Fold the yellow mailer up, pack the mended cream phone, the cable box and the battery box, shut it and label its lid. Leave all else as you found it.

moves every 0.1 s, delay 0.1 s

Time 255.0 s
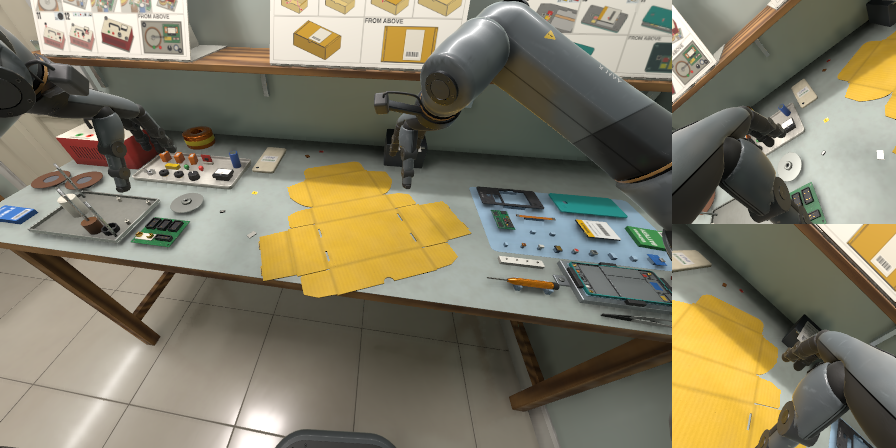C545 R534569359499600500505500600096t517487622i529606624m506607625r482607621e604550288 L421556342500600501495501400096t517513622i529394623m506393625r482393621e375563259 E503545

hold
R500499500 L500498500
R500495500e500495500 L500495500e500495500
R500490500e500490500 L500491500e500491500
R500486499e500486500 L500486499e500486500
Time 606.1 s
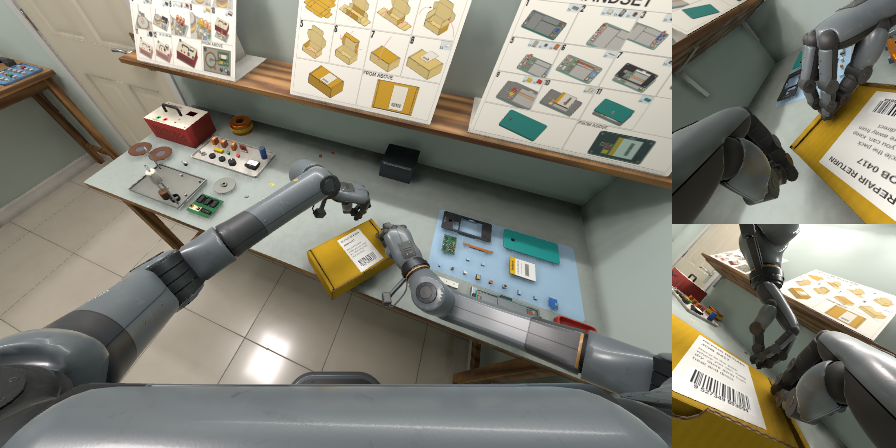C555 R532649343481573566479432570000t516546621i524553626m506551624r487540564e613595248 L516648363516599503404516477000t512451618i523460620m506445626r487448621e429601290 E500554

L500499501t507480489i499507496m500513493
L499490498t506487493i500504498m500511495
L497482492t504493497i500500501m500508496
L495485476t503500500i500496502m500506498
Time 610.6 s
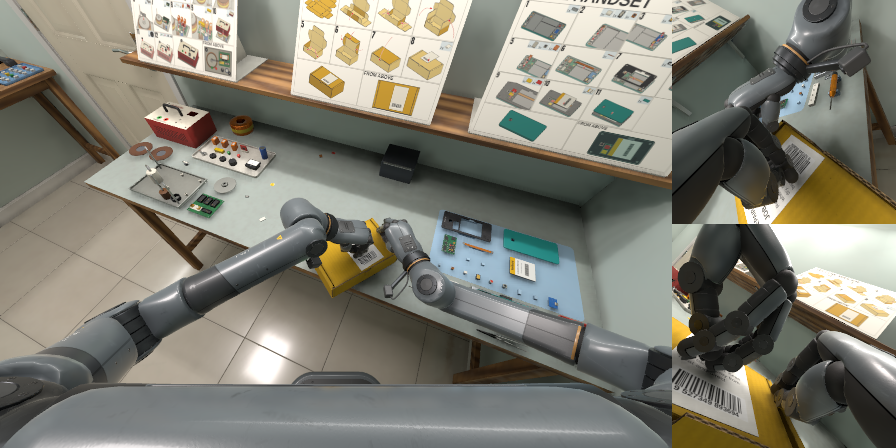C555 R533649348481573565479432570000t517546621i524554626m506550625r487540564e613595251 L515648332517598504404517478000t511452616i523462619m506445625r487448621e415609273 E500554

R506509514 L495508522t502509503i501490505m500501502
R507510514 L495509522t501508502
R507510514 L496510521m500500501
R506509510 L497510515
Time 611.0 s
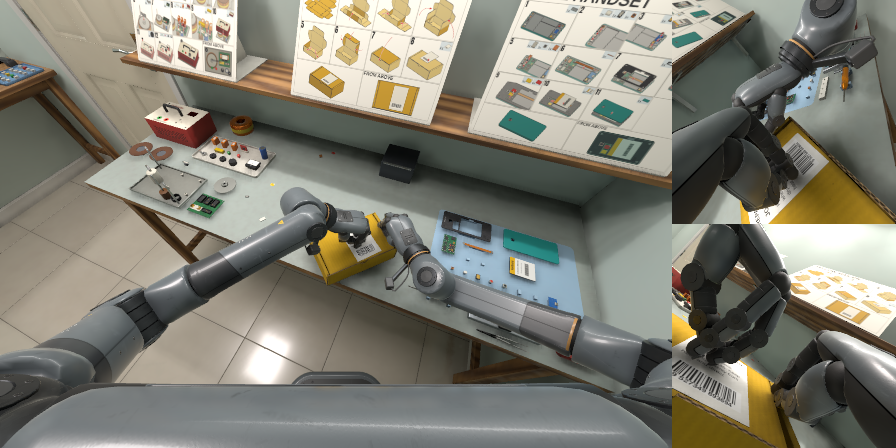C555 R535649353480573565479432570000t517546621i524554626m506550624r487540564e612595253 L514648340517598504404518478000t511456617i523456622m506446626r487448621e416607277 E500554

Lm500500501
Lt502487496i499508496m500504498
Lt505473489i499516492m500509496
L496509505t507467483i498519489m500511494
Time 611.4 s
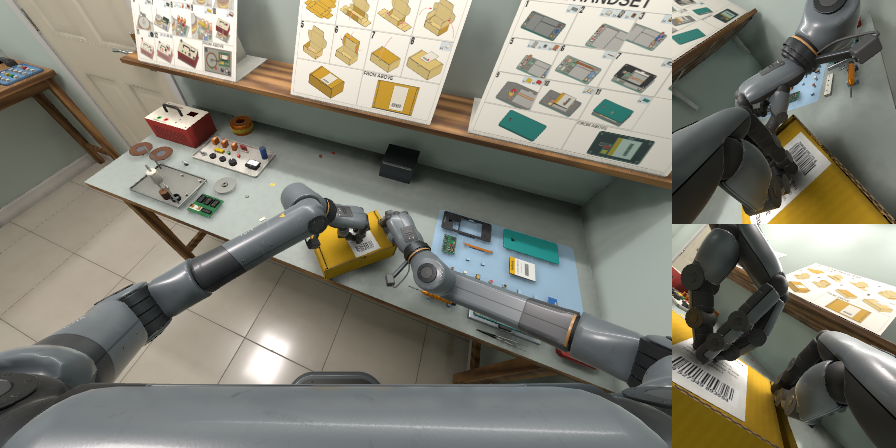C555 R535649354480573565479432570000t518546621i524554626m506550624r487540564e612595254 L514648343517598504404518478000t512459618i524452624m506448625r487448621e417606279 E500554

L495508510t505477489i499513493m500509496
L494508516t505486493i500505498m500508497
L495507519t504495497i500497502m500507498
L495507520t503502500i500494503m500504500
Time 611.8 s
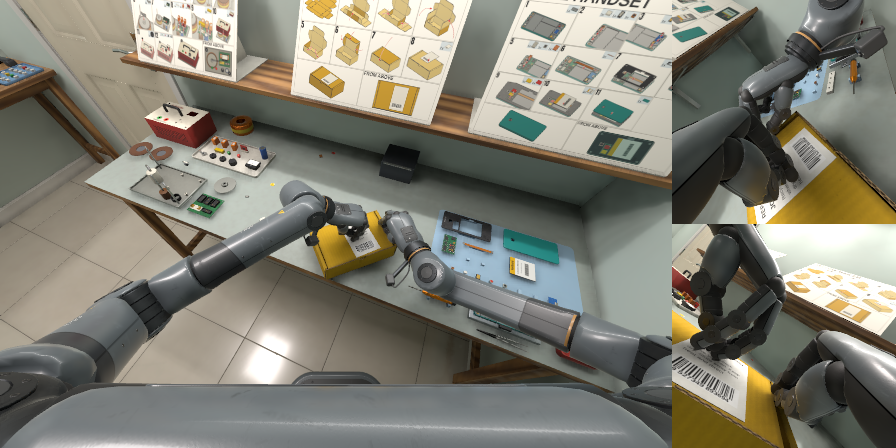C555 R535649354481573565479432570000t518546621i524554626m506550624r487540564e612595254 L513648345517598504404518478000t511451617i523460620m506445625r487448621e418605280 E500554

L495507520t502509502i501491504m500501501
L495507519
L496507513
R505510504
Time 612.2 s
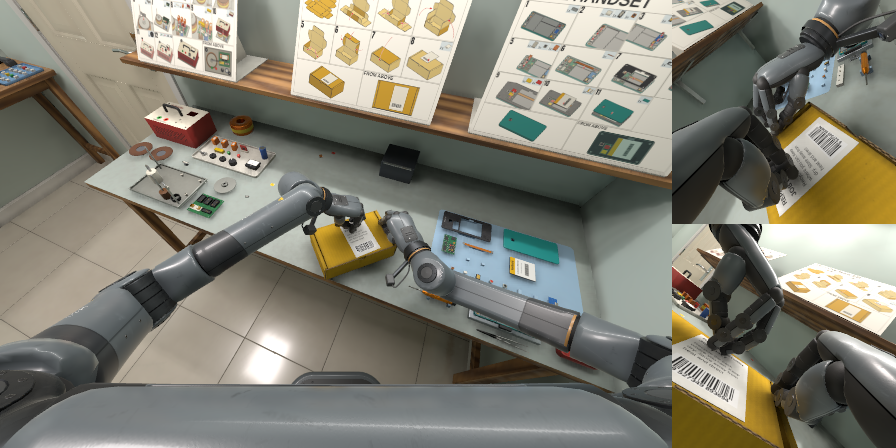C555 R535649354481573565479432570000t518546621i524554626m506550624r487540564e612595254 L512648352517598504404518478000t512456617i523457622m506447625r487448621e419603284 E500554

Lt501504501
hold
R504508504m500497499 L498506504t501494499i500503499m500502500
R504498504t499492502i500499499m500504500r500500501 L498497504t502500501i500496500m500496500r499494500
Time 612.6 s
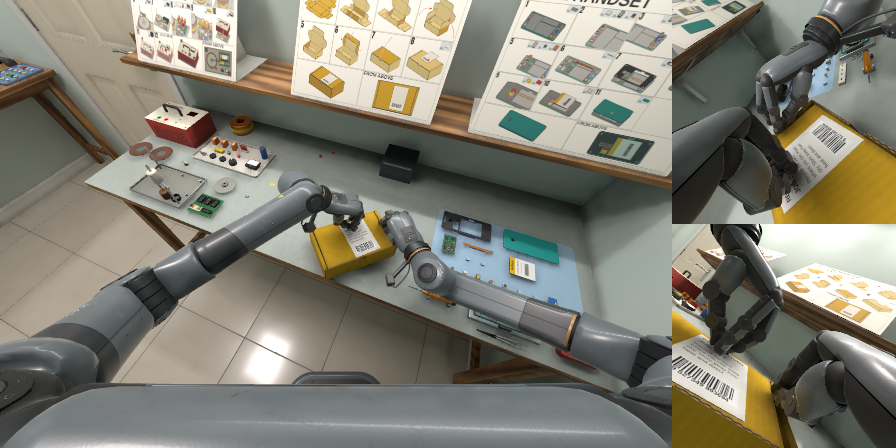C555 R535649354480573565479432570000t518546621i524554626m506550624r487540564e612595254 L511647353517598504404518478000t513461619i524450625m506447625r487448621e419603284 E500554

R506486502t499481503i501513501m500515501r500500502 L496487504t501514503i501484502m500486501r499489500
R512475490t500474502i502520499m500520500r500500503e516480490 L486478505t500524503i502476501m500477500r498478500
R517468474t500478501i502518500m500521500e523469482 L471476505t501522503r498483500
R522466466t500487500i501512499e525460477 L460477505i501487499m500488499r499488500
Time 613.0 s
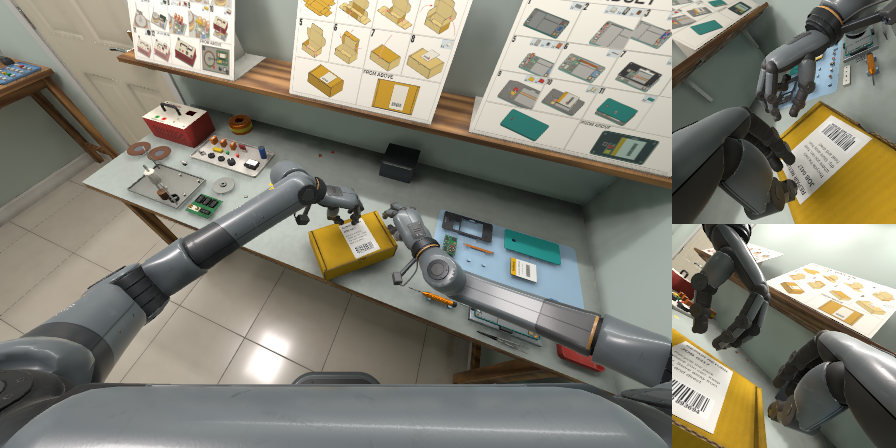C555 R539641349481574564479433571024t517526624i525567626m506566625r487540566e615590249 L506641353516599503404516477026t514475622i525433626m506431626r486433621e416601283 E500554

R523467465i501506499m500507500e524453477 L456478506r499494500
R524468466e520446479 L456479509t501501500r500497500
R522470469 L456480510
R513481481 L456479509t501499501m500501500
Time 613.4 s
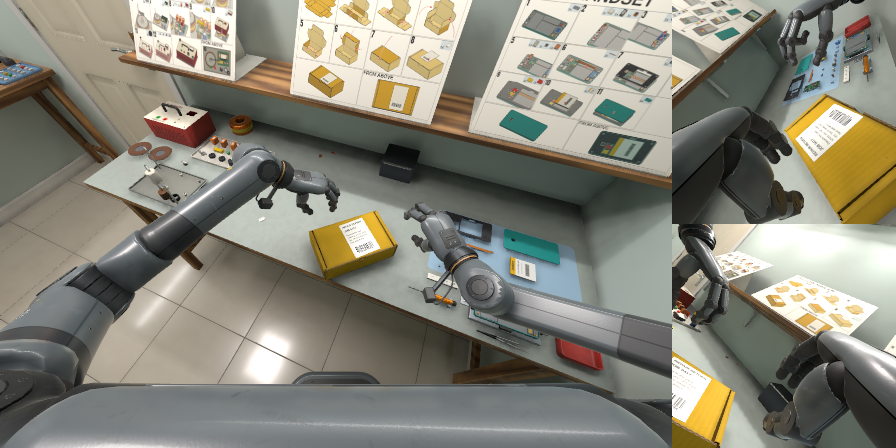C555 R549627335481574564478433571042t517518624i526576625m506575625r487540567e626570240 L487631357516599504404517477043t515483623i526424625m506423625r485424621e405596281 E500554

L459480507t501499501
R500500500 L475488504
L492497502
L500501501
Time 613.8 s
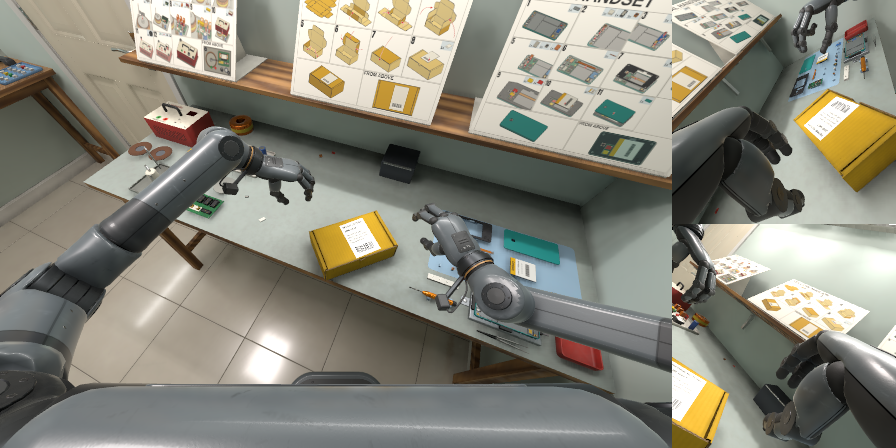C555 R551623331481574564478433571042t517517624i526576625m506576625r487540567e628560238 L474624359517599504404517477042t516483623i526424625m506424625r485424621e399591279 E500554

hold
hold
hold
R499500499 L500500499
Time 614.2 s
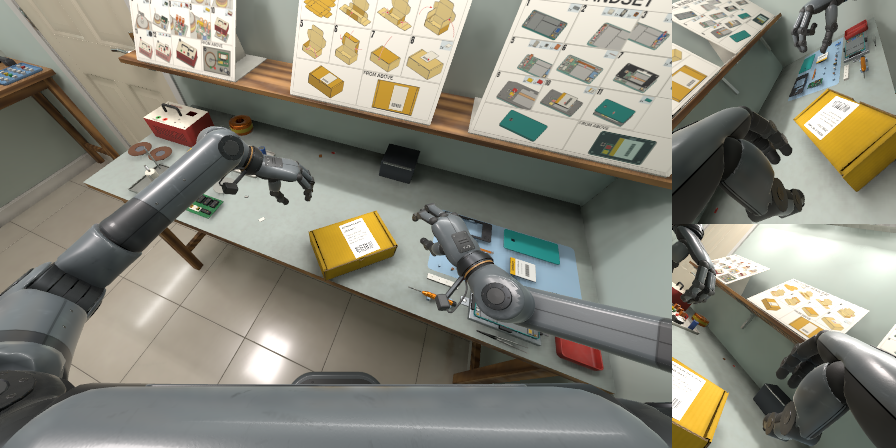C555 R551624331481574564479433571042t517517624i526576625m506576625r487540567e627560238 L473624360516599503404517477041t516482623i526424625m506424625r485424621e398590279 E500554

hold
R500500499 L500500499
hold
hold
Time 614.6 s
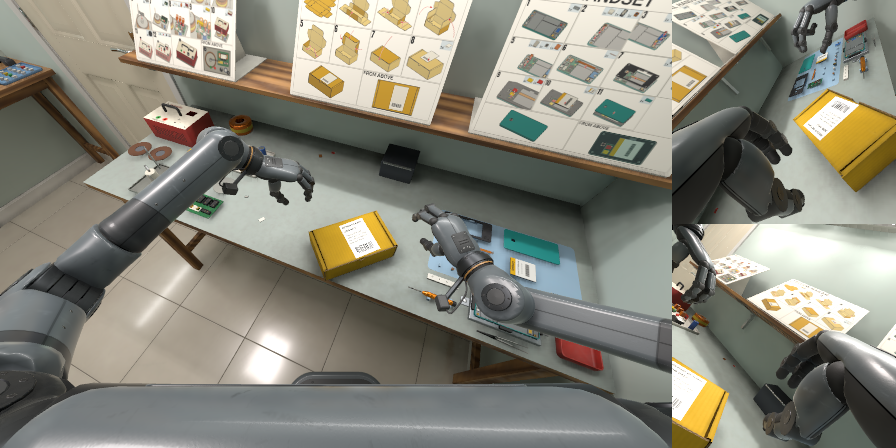C555 R551623331481574564479433571042t517517624i526576625m506576625r487540567e627560237 L474624359516599503404516477041t516482623i526424625m506424625r485424621e398590279 E500554

hold
hold
hold
hold
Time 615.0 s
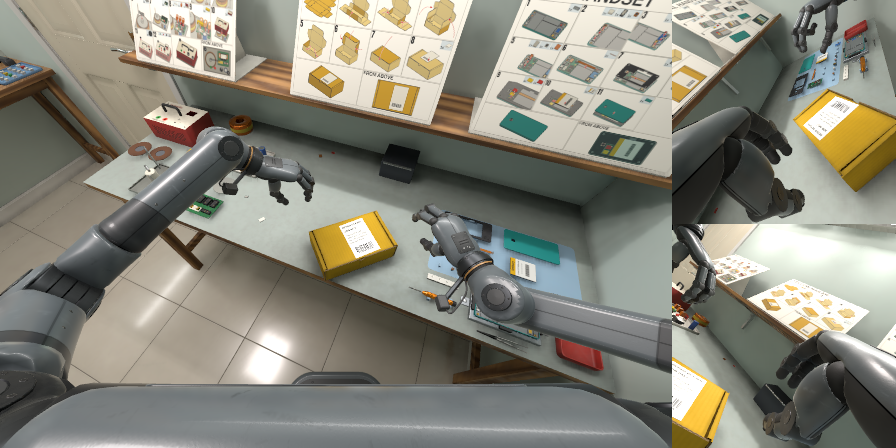C555 R551623331481574564479433571042t517517624i526576625m506576625r487540567e627560237 L474624359516599503404516477041t516482623i526424625m506424625r485424621e398590279 E500554

hold
hold
hold
hold
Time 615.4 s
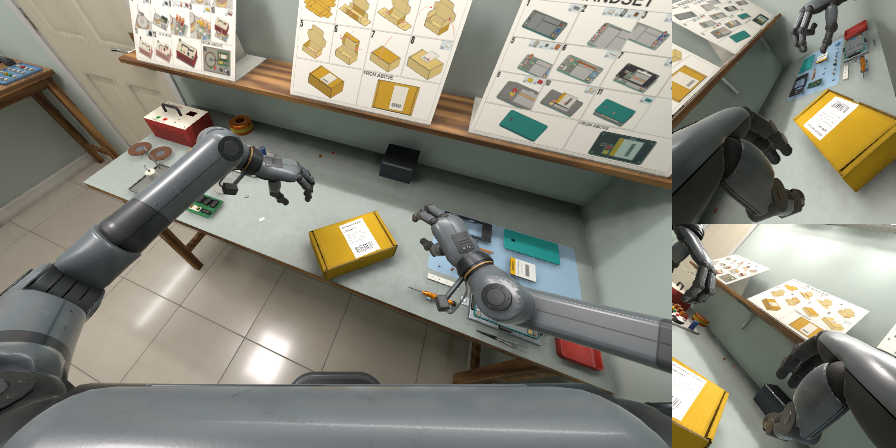C555 R551623331481574564479433571042t517517624i526576625m506576625r487540567e627560237 L474624359516599503404516477041t516482623i526424625m506424625r485424621e398590279 E500554

done
